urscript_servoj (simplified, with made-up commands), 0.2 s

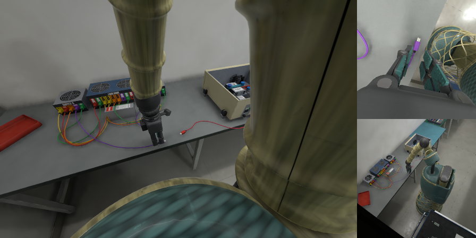R joints 167 -12 15 140 17 -25 97, 452 -91 60, 0 0 -100, -100 8 0, 29. Torso joints 478. Base. Head -27 46. Camera 122 -37 526, 62 -31 -72, -45 -89 0
servoj([2.9128, -0.2023, 0.2684, 2.4478, 0.3027, -0.4397, 1.6856])
rq_move(190)
set_torso([0.478])
set_base([0.000, 0.000, 0.0000])
set_head([-0.4689, 0.8097])

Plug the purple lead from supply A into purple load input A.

servoj([2.9078, -0.1972, 0.2748, 2.4517, 0.3012, -0.4340, 1.6890])
set_base([0.000, 0.000, -0.0003])
set_head([-0.4661, 0.8098])
